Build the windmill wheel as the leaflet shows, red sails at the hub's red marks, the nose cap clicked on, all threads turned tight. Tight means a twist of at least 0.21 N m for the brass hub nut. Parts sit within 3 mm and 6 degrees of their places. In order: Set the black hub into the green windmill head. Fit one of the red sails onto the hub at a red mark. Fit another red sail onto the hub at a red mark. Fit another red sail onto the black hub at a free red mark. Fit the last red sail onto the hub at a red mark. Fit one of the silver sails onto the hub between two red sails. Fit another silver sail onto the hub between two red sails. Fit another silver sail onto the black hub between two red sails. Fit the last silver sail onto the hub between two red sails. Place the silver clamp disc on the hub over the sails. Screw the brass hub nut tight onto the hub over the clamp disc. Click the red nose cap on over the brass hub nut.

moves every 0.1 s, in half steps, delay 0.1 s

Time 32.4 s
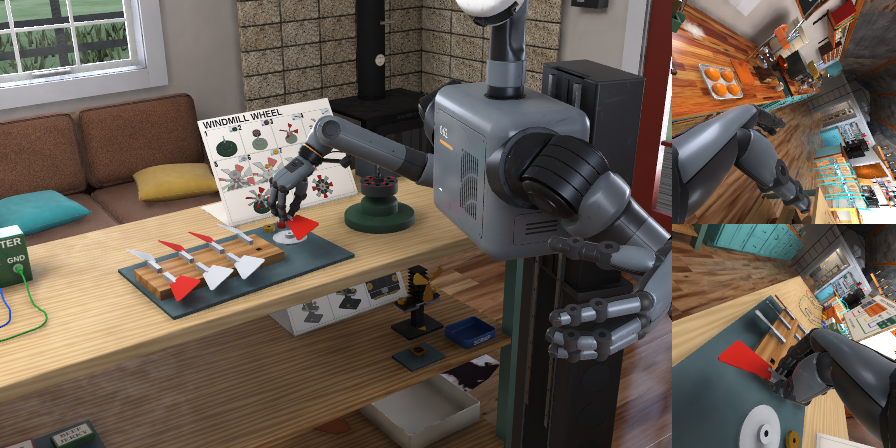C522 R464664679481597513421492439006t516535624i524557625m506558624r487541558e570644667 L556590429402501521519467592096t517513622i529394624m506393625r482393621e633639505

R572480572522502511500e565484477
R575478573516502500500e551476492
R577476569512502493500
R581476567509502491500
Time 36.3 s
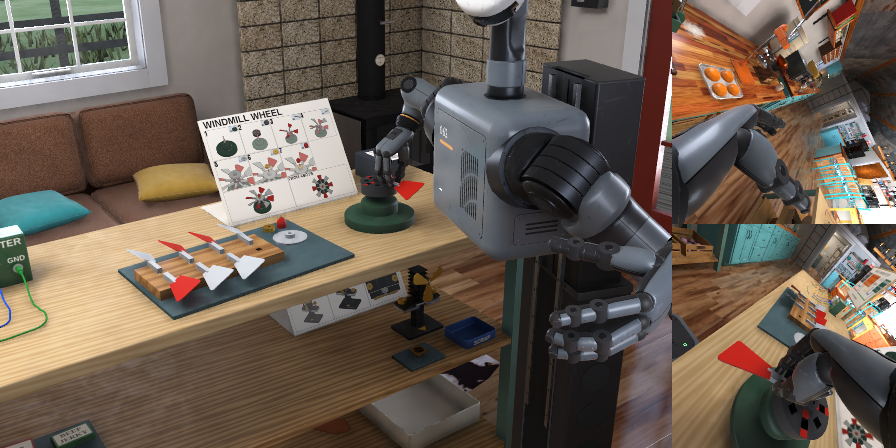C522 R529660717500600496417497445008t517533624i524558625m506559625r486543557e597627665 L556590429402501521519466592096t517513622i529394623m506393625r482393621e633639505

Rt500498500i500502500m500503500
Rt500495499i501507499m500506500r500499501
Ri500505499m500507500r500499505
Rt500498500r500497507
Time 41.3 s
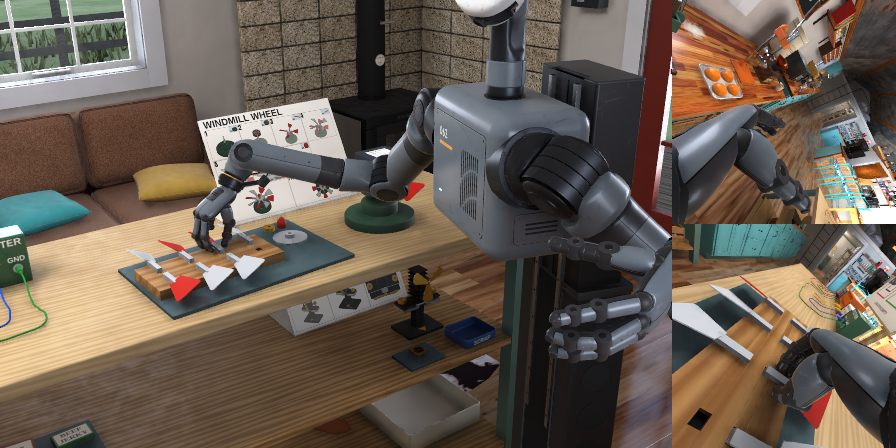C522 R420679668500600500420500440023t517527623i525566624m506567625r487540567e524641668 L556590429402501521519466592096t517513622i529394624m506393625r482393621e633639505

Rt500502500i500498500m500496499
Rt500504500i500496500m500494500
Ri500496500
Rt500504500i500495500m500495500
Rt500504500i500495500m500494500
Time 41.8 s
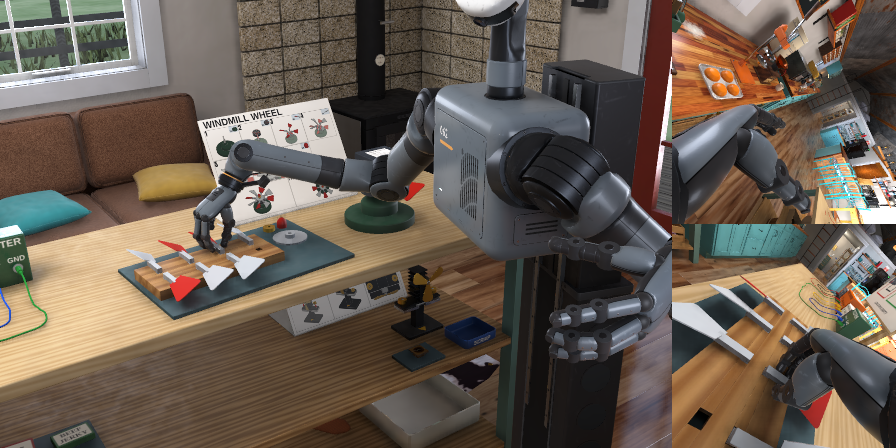C522 R420679668500600500420500440017t517530623i525563625m506562625r487540567e524641668 L556590429402501521519466592096t517513622i529394623m506393625r482393621e633639505

Rt500504500i500495500m500494500
Rt500505500i500495500m500494500
Rt500501499i500499499m500499499
Rt501510497i500496498m500496497r500500499
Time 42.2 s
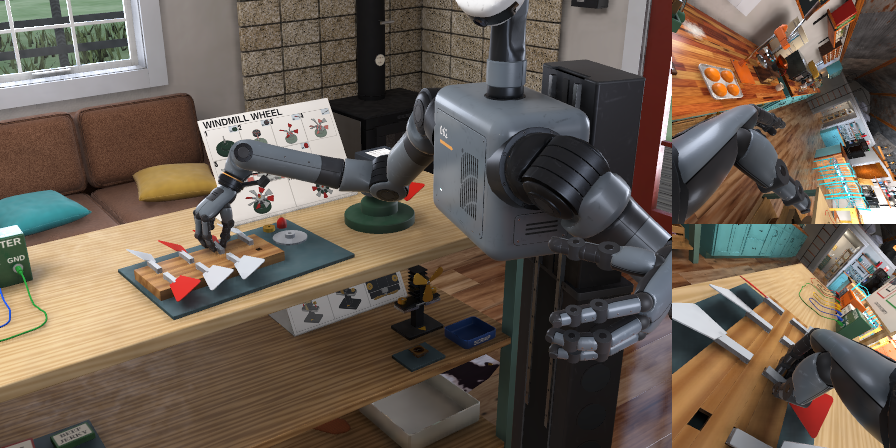C522 R420679668500600500420500440010t516532624i525559625m506557625r487540567e524641668 L556590429402501521519466592096t517513622i529394624m506393625r482393621e633639505

Rt502519493i499492496m500492495r500500497
R500500500t503524491i499489496m500489495
R500490500r500500497
R500476500r500500497
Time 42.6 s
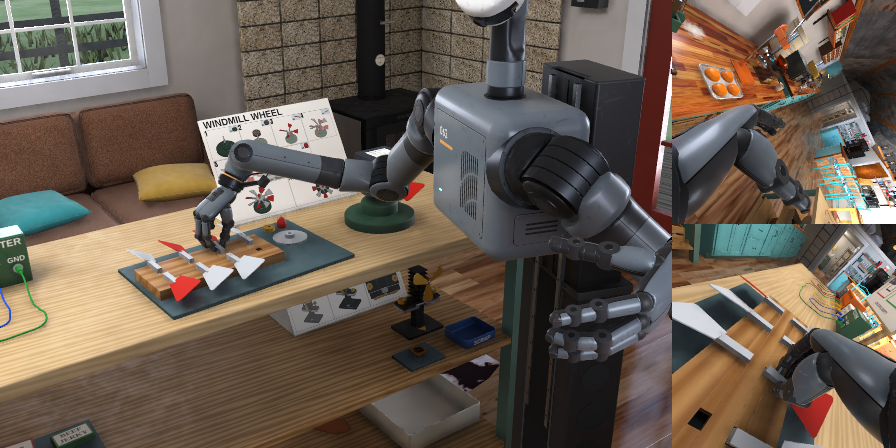C522 R420679668500600500420500440007t517534623i525558624m506556624r487540565e524641668 L556590429402501521519466592096t517513622i529394624m506393625r482393621e633639505

R501464502t503521492i499489496r500500497
R505458504501500502500m500489494r500500497
R522452515504500507500
R542450529505500513500r500501497
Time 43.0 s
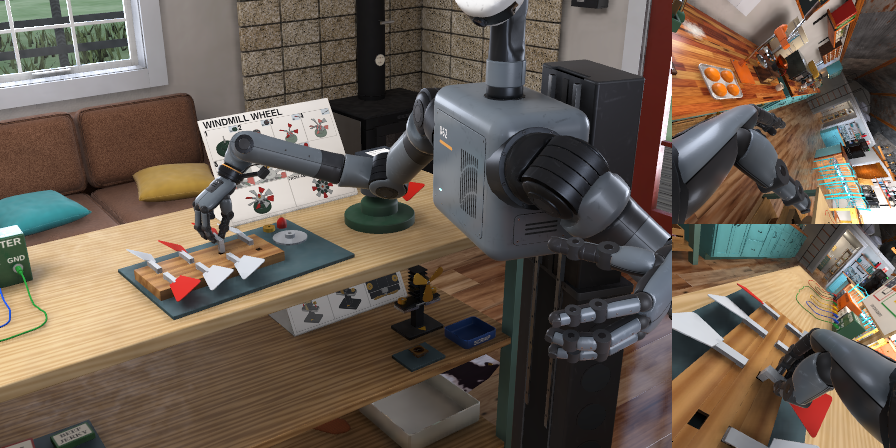C522 R420673668499600500420500440006t517534623i525558624m506556625r487540561e524640670 L556590429402501521519466592096t517513622i529394624m506393625r482393621e633639505

R557456541510500522500e572514510
R567468545515500526500
R569478546518500529500r500501498
R568484549520500528500
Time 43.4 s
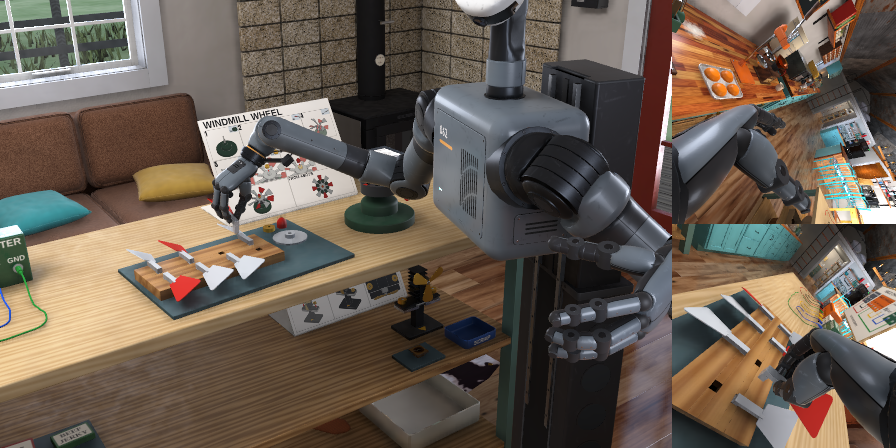C522 R431663676484598508421492440006t517534623i524558624m506556624r487541558e539642672 L556590429402501521519467592096t517513622i529394624m506393625r482393621e633639505

R573484553520502523500
R578484557519502517500
R579484559516502507500
R578482562511502499500
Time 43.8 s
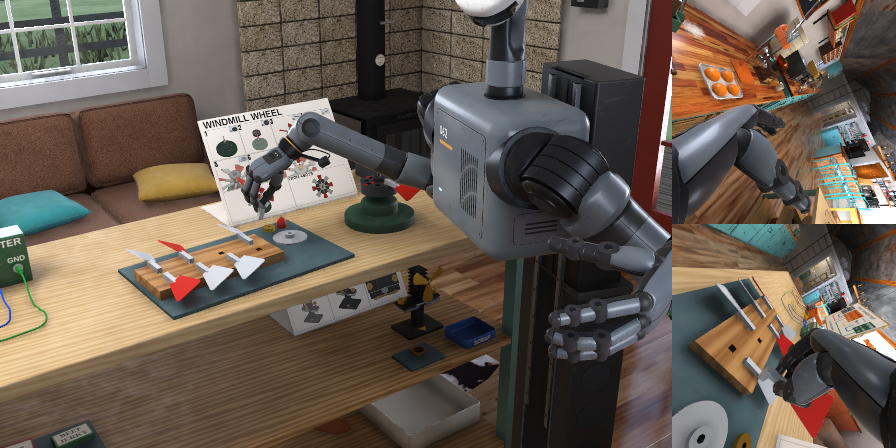C522 R447660688467592522422487439006t517534623i524558624m506556624r487542556e560645670 L556590429402501521519466592096t517513622i529394624m506393625r482393621e633639505

R578482562507502492500
R576482563507502492500
R576482563507502492500
R578482562506502490500
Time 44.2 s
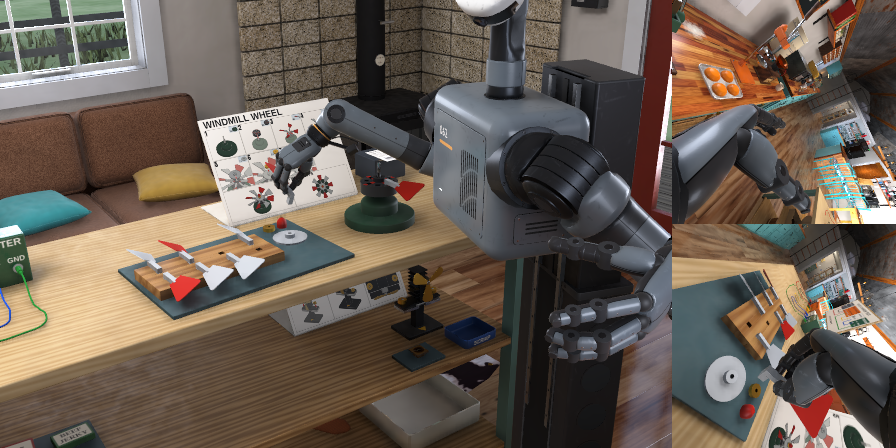C522 R464656702470591529421493439006t517534623i524558624m506556624r487542556e572640670 L556590429402501521519466592096t517513622i529394624m506393625r482393621e633639505

R578482562506502490500
R576482563506504490500
R576482563497504486500
R574482564488502482500
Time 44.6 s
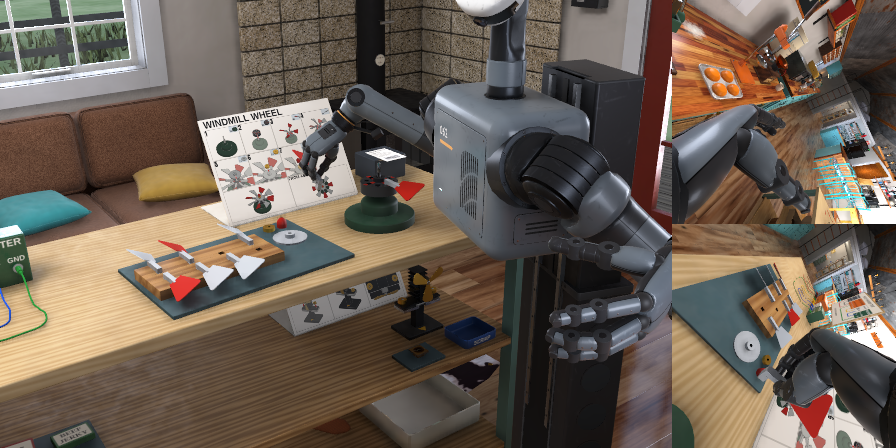C522 R481652716477591533419501441006t517534623i524558624m506556624r487542556e580635671 L556590429402501521519466592096t517513622i529394624m506393625r482393621e633639505

R569482562479500479500
R564484561472502479500
R563486559469502481500
R563492559471500484500
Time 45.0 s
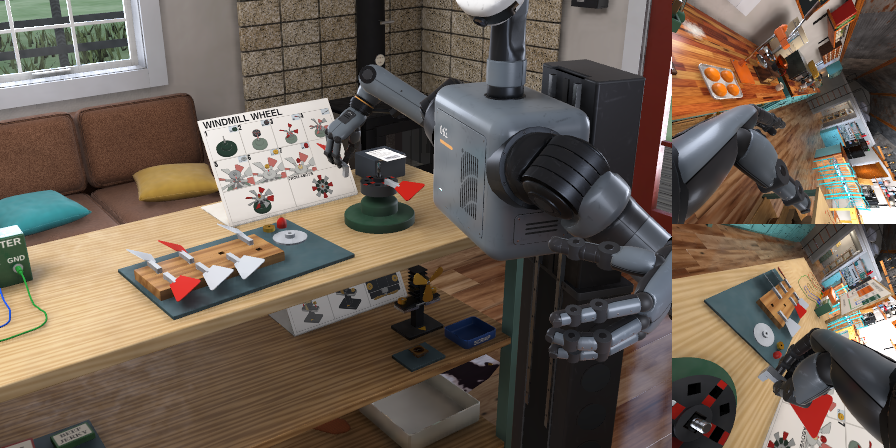C522 R497648729490598519419503441006t517534623i524558624m506556624r487542556e580626678 L556590429402501521519466592096t517513622i529394624m506393625r482393621e633639505

R560506554477500488500
R549518543484500493500
R531524526491500496500
R512524509
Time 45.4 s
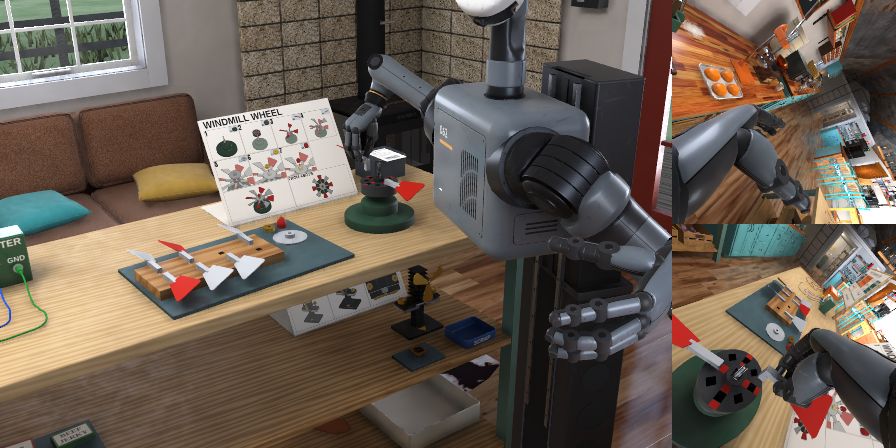C522 R510649739498600501419499441006t517534623i524558624m506556624r487542556e575619684 L556590429402501521519467592096t517513622i529394624m506393625r482393621e633639505

R503516501
R500506500
hold
hold
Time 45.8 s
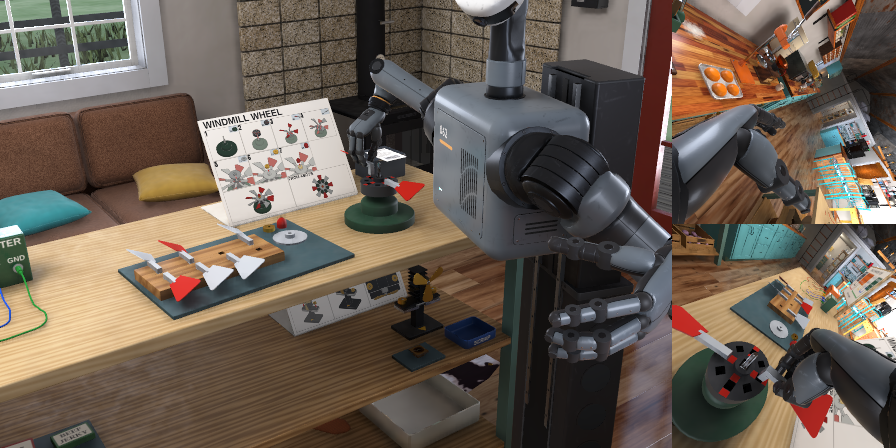C522 R512653741499600499420499441006t517534623i524558624m506556624r487542556e574619684 L556590429402501521519466592096t517513622i529394624m506393625r482393621e633639505

R500500500
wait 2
R498502497499488503500
R496506493500478504500e491490509
R495506496499482503500e498482508
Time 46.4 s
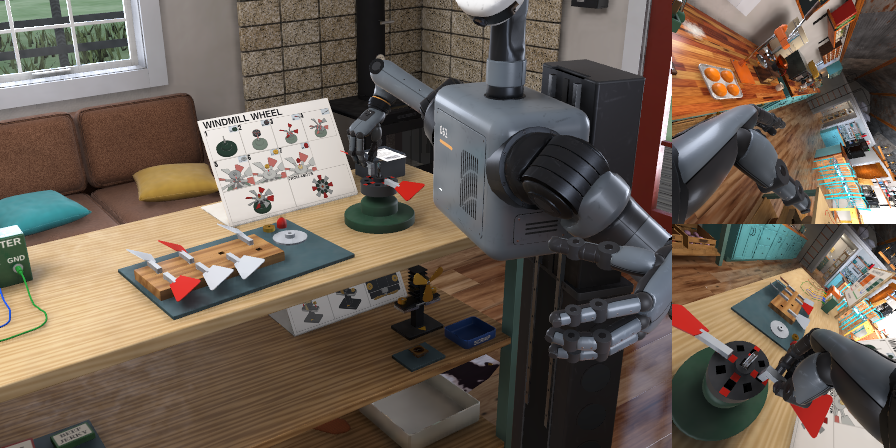C522 R512653740499600499422498438006t517534623i524558624m506556624r487542556e574619684 L556590429402501521519466592096t517513622i529394624m506393625r482393621e633639505

R497506499
R500506500
R500506500
R500510500
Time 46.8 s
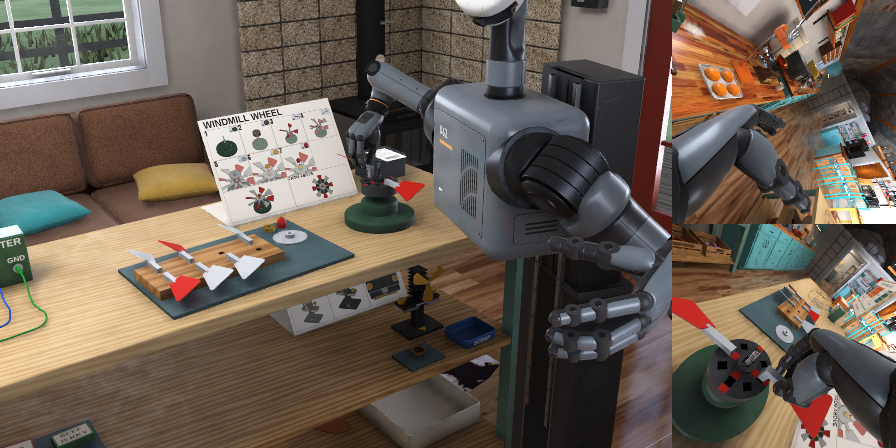C522 R511655740498600499427497432006t517534623i524558624m506556624r487542556e573617685 L556590429402501521519466592096t517513622i529394624m506393625r482393621e633639505

R500514500
R502518499
R500520500e503502498
R500516500
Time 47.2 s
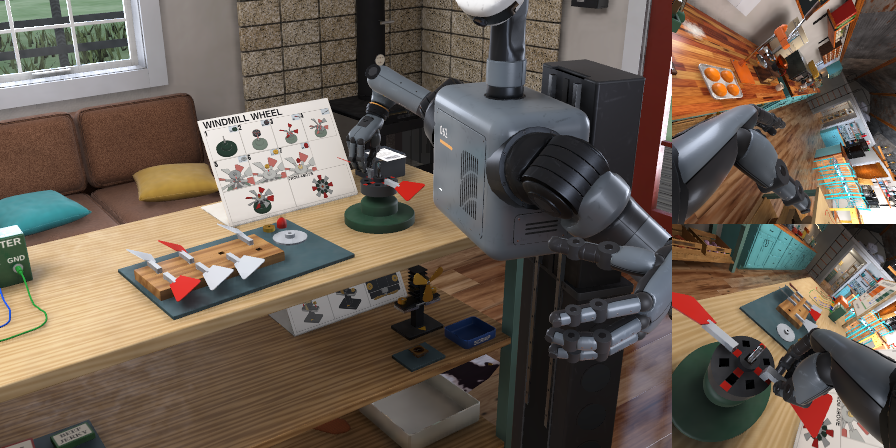C522 R511658740497600499427497432006t516534623i524558624m506556624r487542556e573618685 L556590429402501521519466592096t517513622i529394624m506393625r482393621e633639505

R500510500
hold
hold
hold
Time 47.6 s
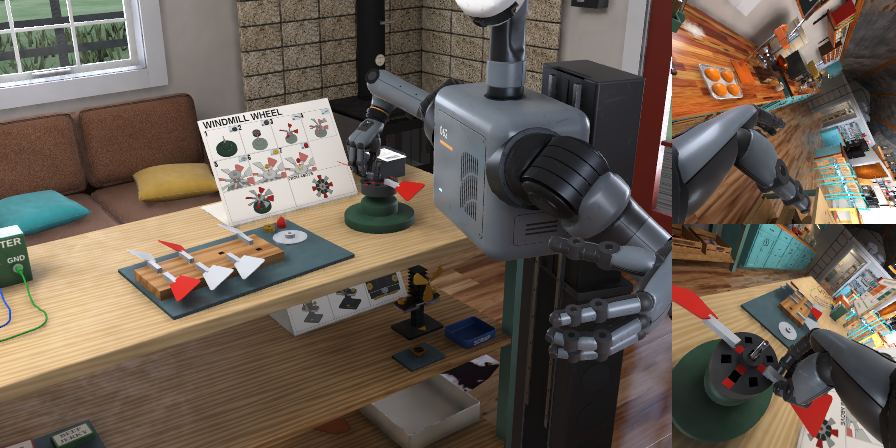C522 R511660740497600499427497432006t516534623i524558624m506556624r487542556e573618685 L556590429402501521519466592096t517513622i529394624m506393625r482393621e633639505

Rt501516494i499492497m500492496r500501500
Rt500506499i500497499m500497499r500501500
Rt500499500i500501500m500501500r500499500
Rt500499500m500501500r500499500
Rt500499500i500502500m500502500
Rt500498500i500503500m500502500
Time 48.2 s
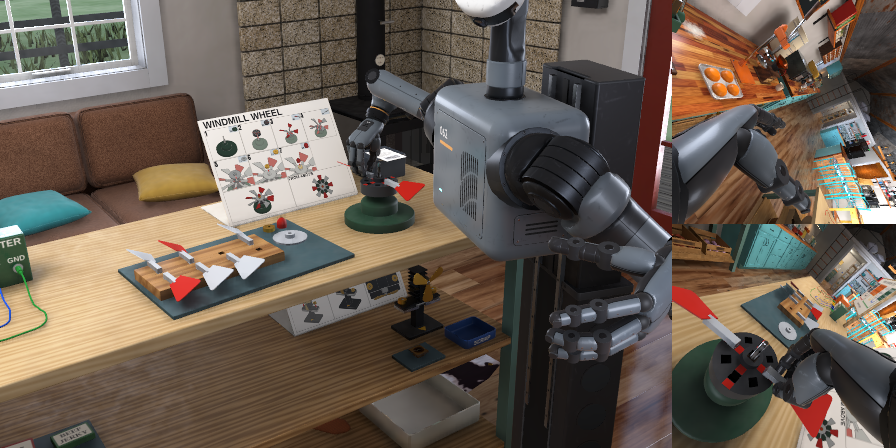C522 R511660740497600499427497432010t516532623i525559624m506557625r487542556e573618685 L556590429402501521519466592096t517513622i529394624m506393625r482393621e633639505

Rt500497500i500504500m500503500
Ri500504500
Rt501500500i500504501
hold
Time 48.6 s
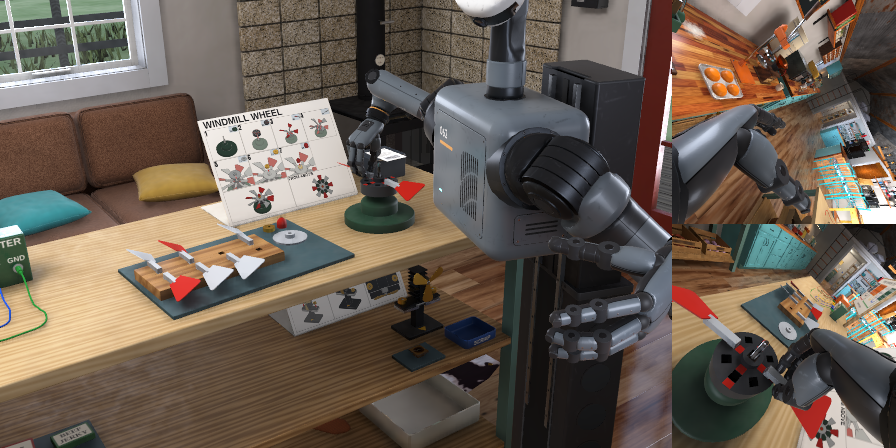C522 R511660740498600499427497432015t516529623i525562624m506560625r487542556e573619685 L556590429402501521519466592096t517513622i529394623m506393625r482393621e633639505

R500498500t500501500
R500486500i500502500
R496470497
R480460484505500502500i500499500m500503500r500499504
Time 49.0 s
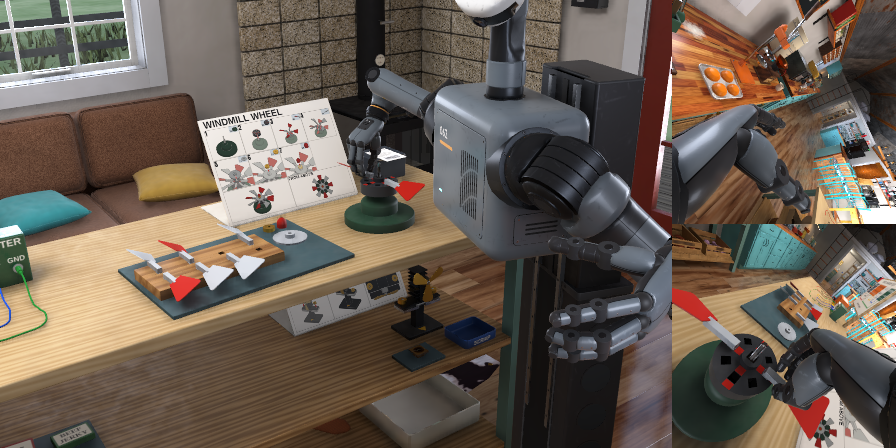C522 R511658740498600499427497432016t516530623i525564625m506561625r487542556e573618685 L556590429402501521519466592096t517513622i529394624m506393625r482393621e633639505

R460460470511500503500t500498500i500501500m500505500r500500506
R441474455521502509500t500497500i500502500m500505500r500500507
R429490446530502513500r500499506
R427502442532502516500r500499504
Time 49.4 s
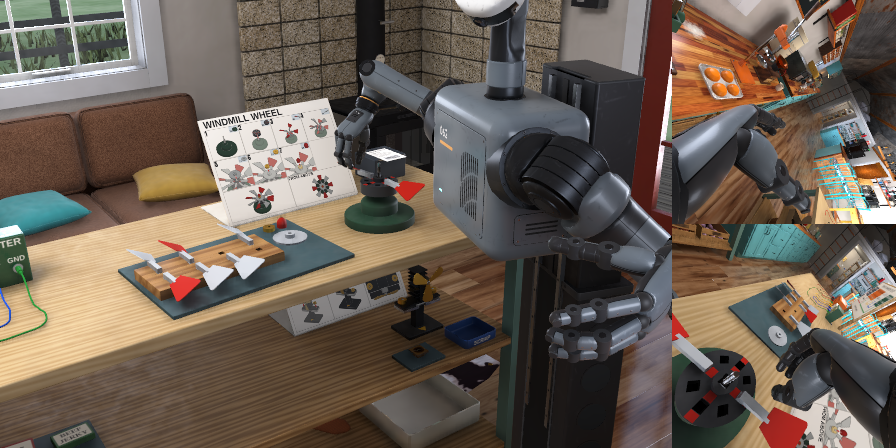C522 R501651733493599511426503433021t516528623i525565624m506565625r487541563e576620683 L556590429402501521519466592096t517513622i529394624m506393625r482393621e633639505

R426508441530502520500m500501500r500499503
R424512437524500523500e514534472
R420512435517500523500e502532476
R419512433507500517500
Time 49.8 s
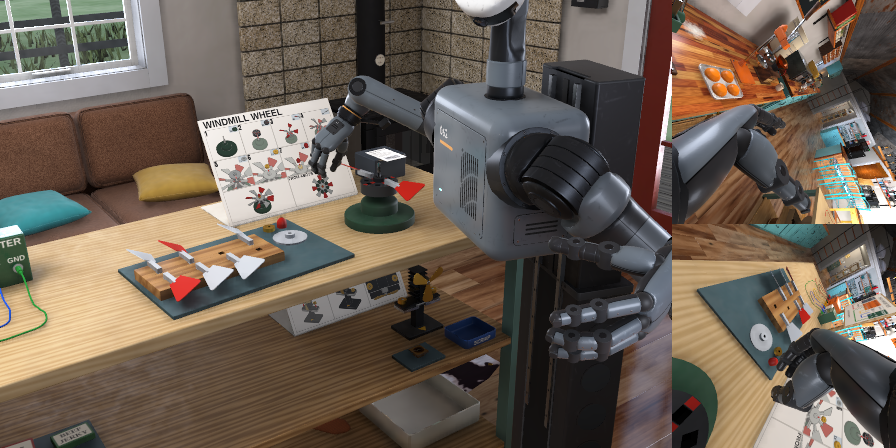C522 R484653721480593531425506434023t516527623i525566624m506567625r487540566e581627677 L556590429402501521519466592096t517513622i529394624m506393625r482393621e633639505

R420512430498500513500
R422514429492500511500
R422512426491498509500
R424512426491498509500
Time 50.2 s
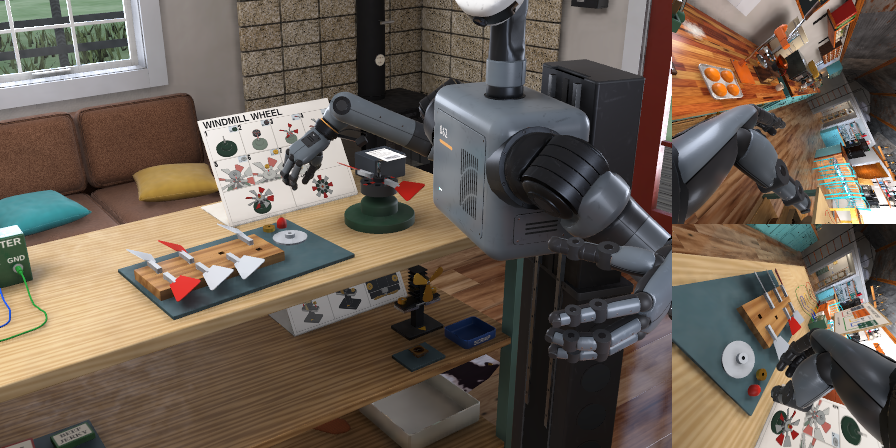C522 R466655706472591530424498435023t516527623i525566624m506567625r487540567e576633675 L556590429402501521519466592096t517513622i529394624m506393625r482393621e633639505

R425512423491500509500
R427512422490500508500
R428510421490498508500
R430510420490498508500
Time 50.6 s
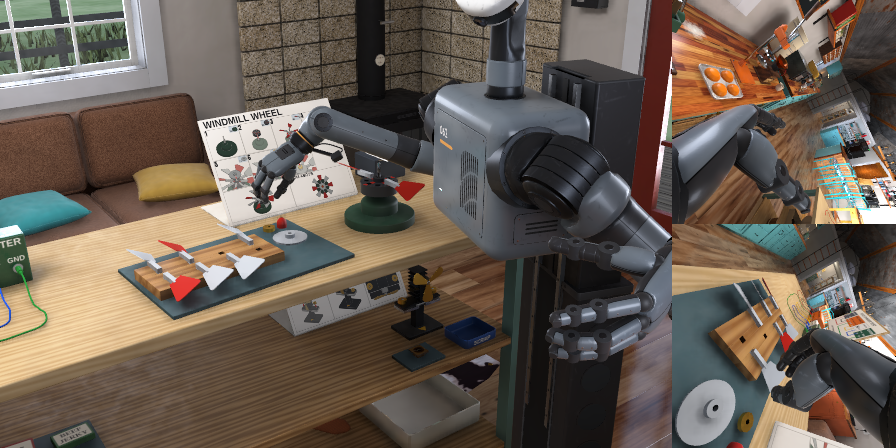C522 R450658689467591524425490435023t516527623i525566624m506567625r487540567e567638675 L556590429402501521519466592096t517513622i529394624m506393625r482393621e633639505

R432512419490500508500
R435512417490500508500
R437512416490500506500
R436512414490500506500
